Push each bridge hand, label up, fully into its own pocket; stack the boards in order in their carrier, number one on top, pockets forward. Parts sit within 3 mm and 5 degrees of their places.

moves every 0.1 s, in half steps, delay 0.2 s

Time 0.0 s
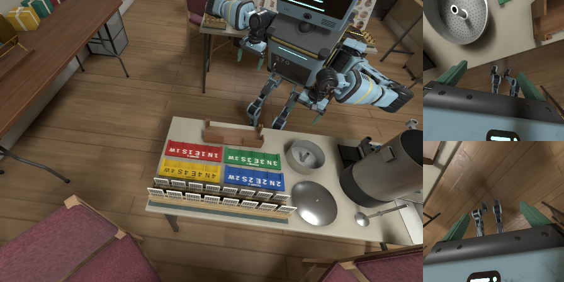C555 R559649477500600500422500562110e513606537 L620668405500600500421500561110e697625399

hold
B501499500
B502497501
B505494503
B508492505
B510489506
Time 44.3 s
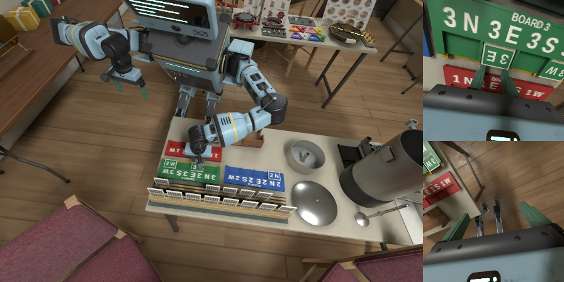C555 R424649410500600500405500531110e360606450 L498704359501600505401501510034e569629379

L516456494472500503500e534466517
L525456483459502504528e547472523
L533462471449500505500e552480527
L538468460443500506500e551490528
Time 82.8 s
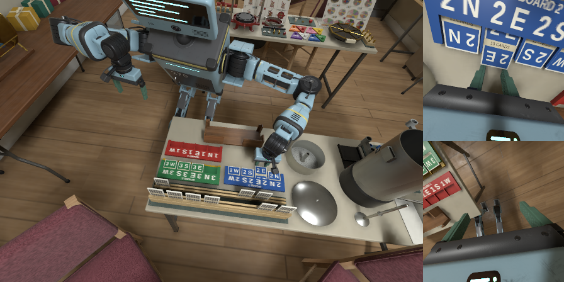C555 R424649410500600500405500531110e360606450 L574706356501600507401500512034e615635416

L499500490
L499500494
hold
hold
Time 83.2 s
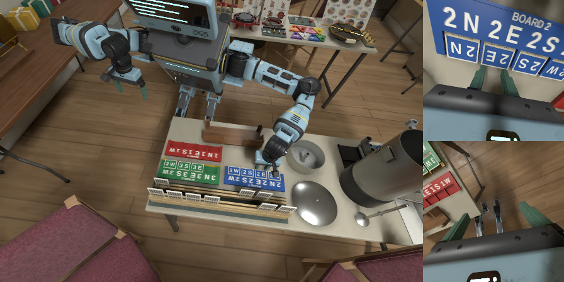C555 R424649410500600500405500531110e360606450 L574706354501600505401500511034e614635415

hold
L501480498493500500500
L504458493484500502500
L511442479472500503500
L516434460461500505528
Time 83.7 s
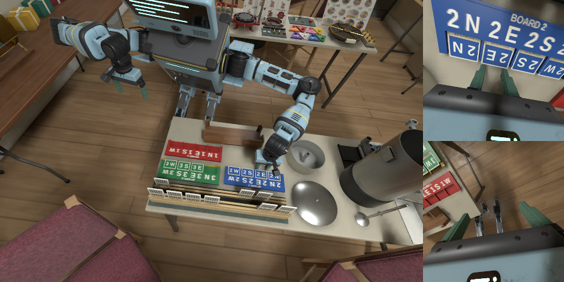C555 R424649410500600500405500531110e360606450 L574702353500600500401500512034e616635418

L519432441451500506500
L522436429443500506500
L523444420442500505500
L525450414442500505500
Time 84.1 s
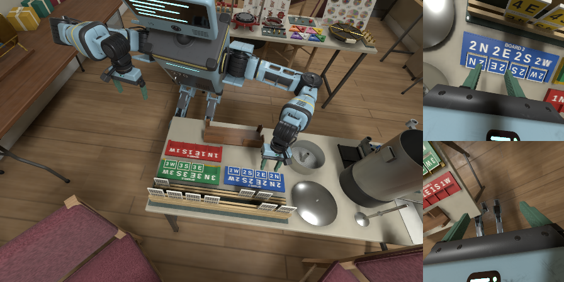C555 R424649410500600500405500531110e360606450 L579687341496593464401500512062e620637427

L521462409441500507500
L519474408442498508500
L516490417451498506500
L510502430459500504500
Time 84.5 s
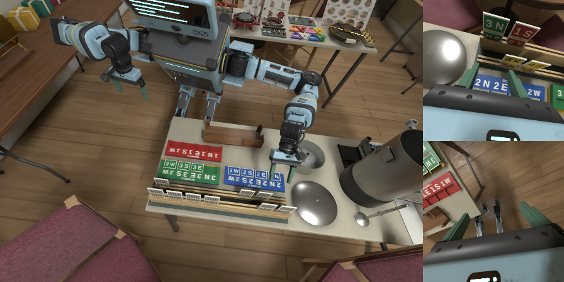C555 R424649410500600500405500531110e360606450 L583679321492569428401500511062e621638430

L503512452472502503500
L498516470484500502500
L500512486493500500500
L500504496
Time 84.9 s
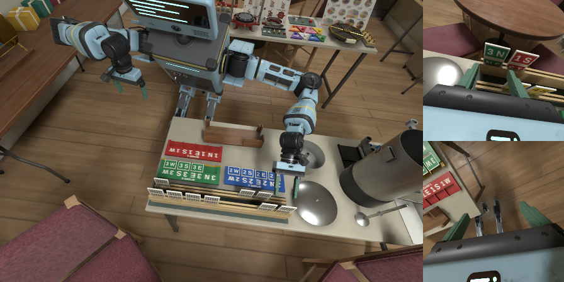C555 R424649410500600500405500531110e360606450 L584680310491552415401500511062e620638426

hold
hold
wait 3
L498514482
L496526466
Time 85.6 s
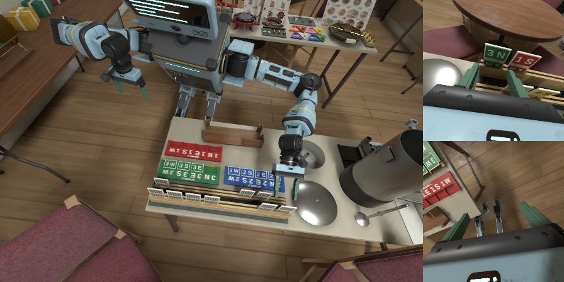C555 R424649410500600500405500531110e360606450 L584680309491551414401501511062e620638426

L496528462
L496522466
L498516477
L500510486
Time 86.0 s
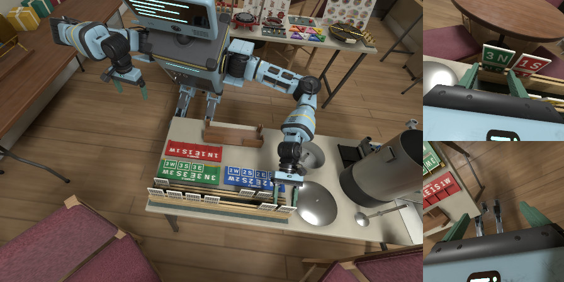C555 R424649410500600500405500531110e360606450 L583686301490551414401501512062e616638418

L500504493
hold
hold
L500500500500500500486
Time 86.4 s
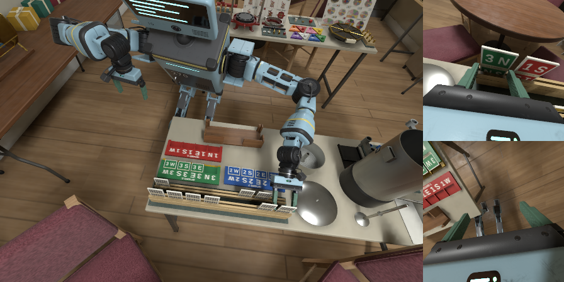C555 R424649410500600500405500531110e360606450 L583687299490551414401501511062e615638416

hold
hold
hold
L500498500
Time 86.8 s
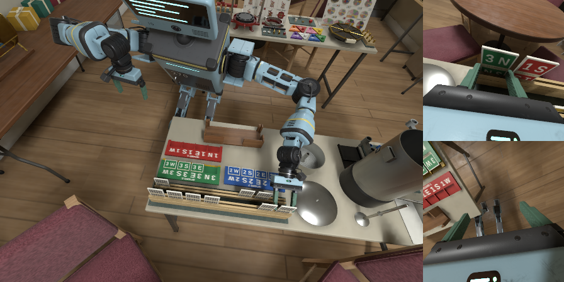C555 R424649410500600500405500531110e360606450 L583687299490551414401501511056e615638416

L500492500
L500482500
L500466500
L500452500
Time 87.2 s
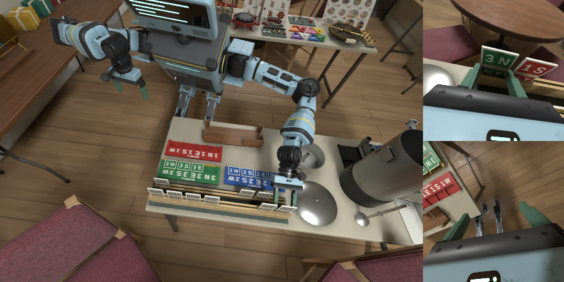C555 R424649410500600500405500531110e360606450 L583685299490551414401501511056e615637417

L500448500
L498452506
L494460532504500500500
L484468558513500499500
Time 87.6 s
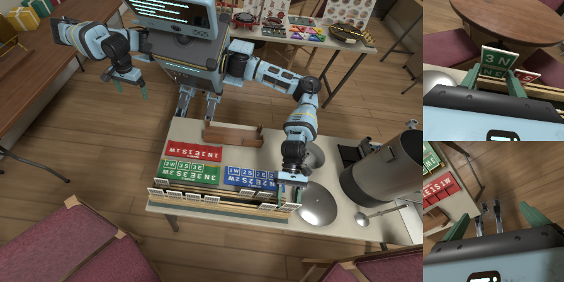C555 R424649410500600500405500531110e360606450 L583675300491551414401501512056e616636419

L460484577528500497500
L435498582544500495500
L416508582551500495500
Re500500500 L403514576551500495500e472470448
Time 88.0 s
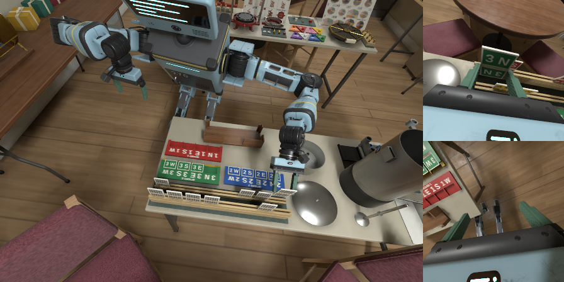C555 R424649410500600500405500531110e360606450 L575670315492567426401500511056e618636423

L396518568549500494500
L394518565547500494500
L388526563547500494500
L385526559544500495500e428468420
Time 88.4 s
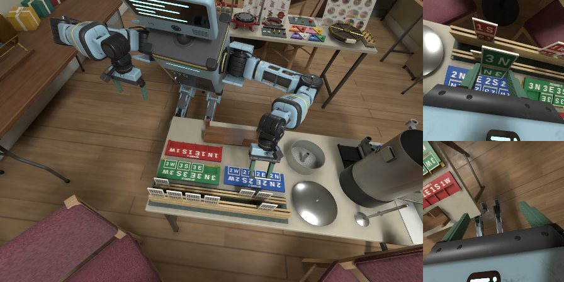C555 R424649410500600500405500531110e360606450 L553674331495589455401500511056e611629410

L386530555541500496500e420466424
L386530550541498496500
L386534550541498496500
L390538548538500496500
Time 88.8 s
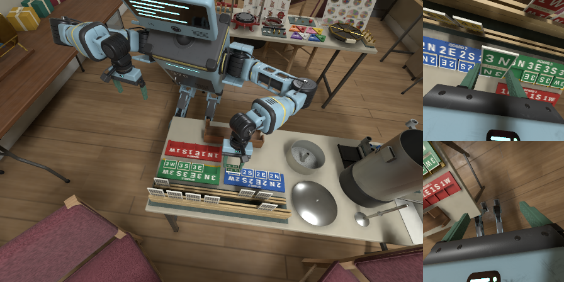C555 R424650410500600500405500531110e360607450 L528680343499599485401501511056e594623394

L403542542535500497500
L419544536532500499500e419512459
L447542527524500499500e444514473
L472536518517500499500
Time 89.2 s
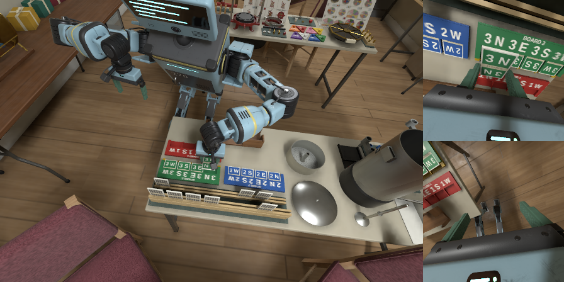C555 R424649410500600500405500531110e360606450 L506689353502599513401501511056e573625382

L492522509
L499506502
L500500500500500500500
hold
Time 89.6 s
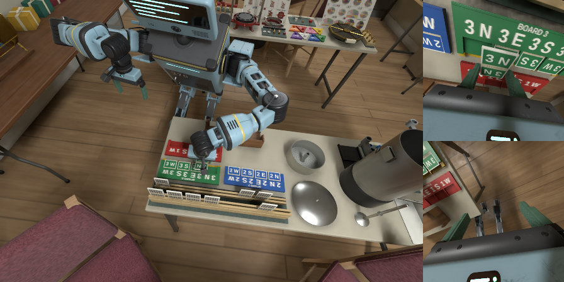C555 R424649410500600500405500531110e360606450 L503694356503598520401500511056e569627380

hold
hold
hold
L533506531520500499500
L561514561539500495500
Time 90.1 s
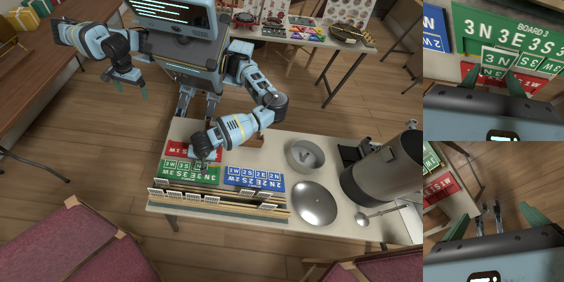C555 R424649410500600500405500531110e360606450 L503694356503598521401501511056e569627380

L560522562547500494500
L542524549548500496500
L522520517541500496500
L505512484531502496500e456522483
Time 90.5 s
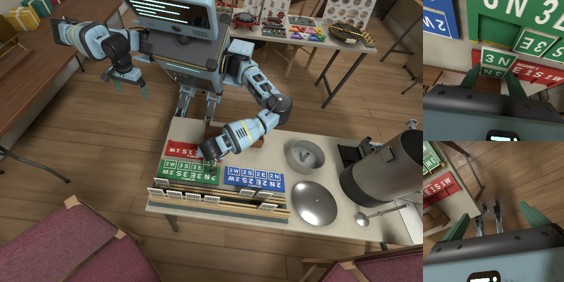C555 R424649410500600500405500531110e360606450 L514698368506586551401500510056e574634381

L497506465518500498500e448514481
L495504456508500498500e452508486
L495504456
L495502461
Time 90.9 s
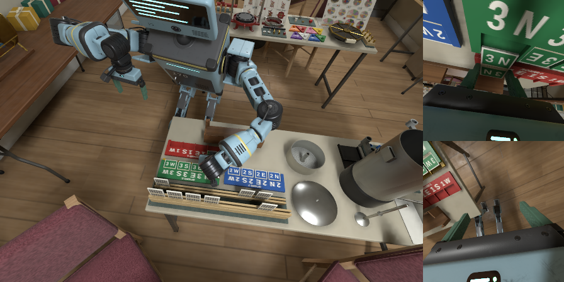C555 R424649410500600500405500531110e360606450 L515700361507576564401501511056e565638378

L496502476
L499502490
hold
L501502498500500500510
